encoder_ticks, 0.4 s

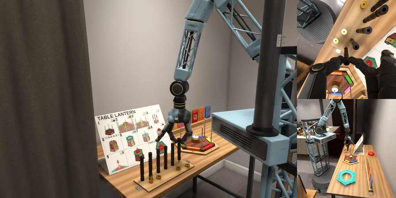R joints -37 30 4 137 -11 13 -4, 391 279 934, 1 0 -100, 57 82 0, 11, tips 0 -18 175, 30 108 170, 0 16 178, -30 108 170. Torso joints 602. Base. Camera -551 699 1377, 94 -26 -21, -27 -96 -2
1630,2393,2093,3608,1923,2191,2001,11,0,-18,175,30,108,170,0,16,178,-30,108,170,602,0,0,2048

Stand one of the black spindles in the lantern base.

1700,2327,2128,3613,1933,2253,1953,0,0,-6,170,30,104,173,0,-3,169,-30,101,174,602,0,0,2048
